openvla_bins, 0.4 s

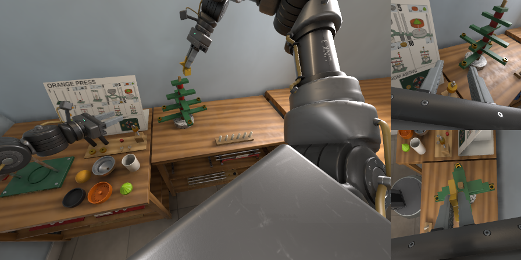R -34 -283 554, -49 70 52, -37 -71 60, 10. L -334 -57 543, 49 -42 76, 86 39 -33, 43. Camera 592, 0 -65 -76

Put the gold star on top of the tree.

105 132 131 128 128 128 1 128 128 128 128 128 128 100
